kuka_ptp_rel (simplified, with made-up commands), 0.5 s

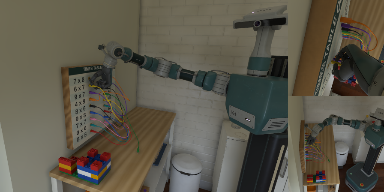R joints 101 44 -83 68 -107 91 -14, 718 -310 326, 76 22 -61, -40 -59 -70, 1, tips 16 35 107, 19 56 108, 7 45 63, -10 43 56, -22 41 51. Torso joints 590. Base. Camera 667 543 511, -24 -93 -26, -97 24 5

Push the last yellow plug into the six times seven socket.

PTP_REL {A1 0.08, A2 0.11, A3 0.03, A4 0.20, A5 0.01, A6 0.10, A7 0.07}
GRIP(11.6)
SET_thumb({thumb_x -0.1, thumb_y -6.4, thumb_z 0.1})
SET_index({index_x -1.3, index_y 8.3, index_z 0.0})
SET_middle({middle_x 0.0, middle_y -1.0, middle_z 6.1})
SET_ring({ring_x 0.4, ring_y -2.4, ring_z 3.7})
SET_little({little_x -0.6, little_y -0.6, little_z 3.3})
